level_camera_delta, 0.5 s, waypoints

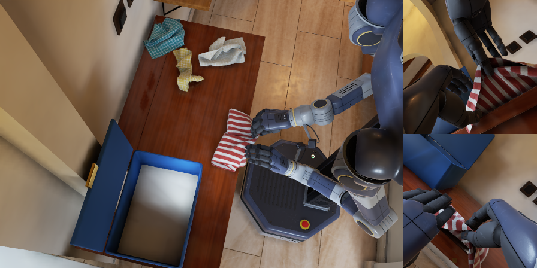R 217 1164 472, -47 88 -2, -88 -47 -5, 0, tips 18 41 125, 22 53 126, 8 51 127, -13 47 122, -28 48 109. L 196 1195 411, -94 24 22, 24 97 -6, 44, tips 15 -18 124, 21 -76 125, 4 -77 125, -12 -77 121, -28 -80 110. Base. Camera 1233, 2 93 37, 100 -2 0

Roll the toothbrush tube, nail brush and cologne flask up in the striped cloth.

R500500500500500500501t502534483i498480491m496487493r500501500l500501500 L488498503500500500501t500500500i500500500m500500500r500499500l500500500 B500500500
